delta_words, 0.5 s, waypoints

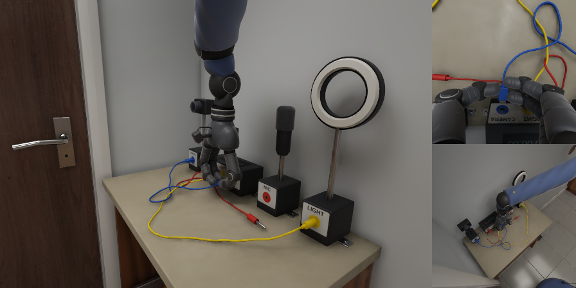R 12 265 632, -3 100 4, -56 -5 83, 8, tips 0 -18 158, 15 8 160, -15 16 160. Base. Camera 304, 0 23 97, 100 -2 0

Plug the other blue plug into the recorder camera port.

R right 5 away 2 tipleft 1 close 8t500517490i500486492m500487493 B500500500
